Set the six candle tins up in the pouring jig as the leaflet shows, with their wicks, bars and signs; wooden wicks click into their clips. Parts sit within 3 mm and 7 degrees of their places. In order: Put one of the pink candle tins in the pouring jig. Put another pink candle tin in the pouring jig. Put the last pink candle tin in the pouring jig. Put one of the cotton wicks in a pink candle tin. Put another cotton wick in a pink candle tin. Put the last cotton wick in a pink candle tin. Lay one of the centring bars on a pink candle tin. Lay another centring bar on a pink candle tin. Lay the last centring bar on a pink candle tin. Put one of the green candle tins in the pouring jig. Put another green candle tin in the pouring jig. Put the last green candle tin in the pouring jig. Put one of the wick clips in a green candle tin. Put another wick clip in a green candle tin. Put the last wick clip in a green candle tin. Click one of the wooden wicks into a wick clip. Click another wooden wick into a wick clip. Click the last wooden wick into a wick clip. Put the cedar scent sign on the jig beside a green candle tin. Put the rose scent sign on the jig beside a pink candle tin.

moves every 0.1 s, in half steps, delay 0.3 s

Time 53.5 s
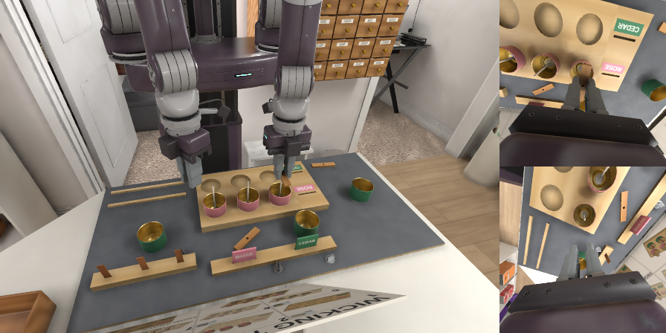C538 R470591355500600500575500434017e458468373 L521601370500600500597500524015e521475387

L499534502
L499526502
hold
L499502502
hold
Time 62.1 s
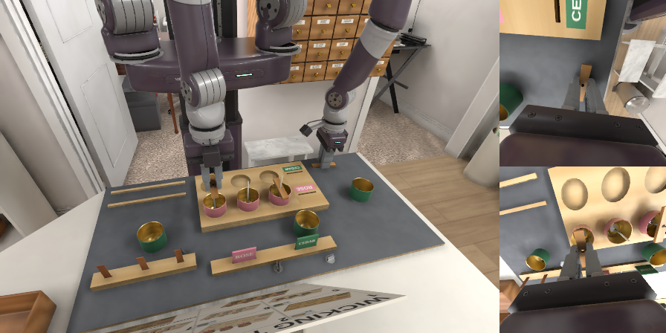C538 R480600361500600500597500524015e468475374 L561624411500600500487500599015e570498404

R497536501
R497526501
R497512501
hold
hold
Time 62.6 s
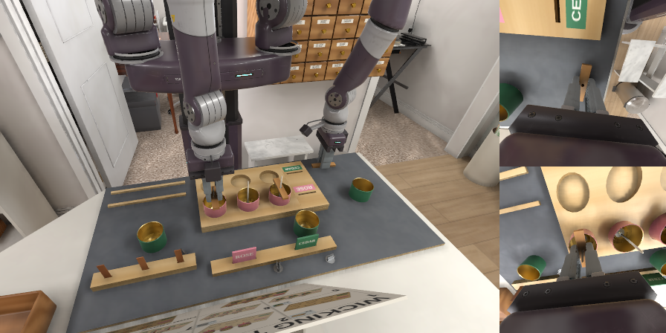C538 R480610361500600500597500524015e471484371 L561624411500600500487500599015e570498404

hold
R499498502500500500510
R499500502500500500506
hold
hold
hold
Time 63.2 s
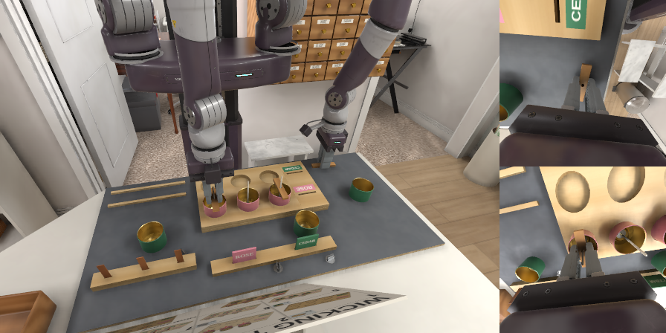C538 R480611361500600500597500524015e471485370 L561624411500600500487500599015e570498404

hold
R497476501 L496478500500502500500
R497452501 L489456495500506500500
R495432502 L474446480500518500500
R489428499500500500540 L456446467500530500500
R476442490500500500540 L439448451500542500500
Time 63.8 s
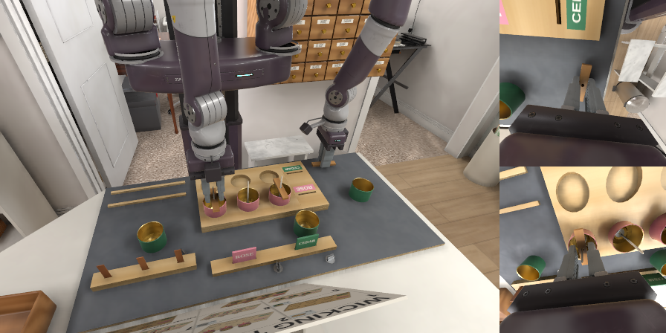C538 R480610361500600500597500524021e471484371 L561623411500600500488500599015e569497404

R460464477502500501530 L429450441499552502500
R439484462 L424452437501554503500
R423500452 L424452437501556503500
R417522451 L424454437499556502500
R416544453e471518469 L423454436499556502500e417456487
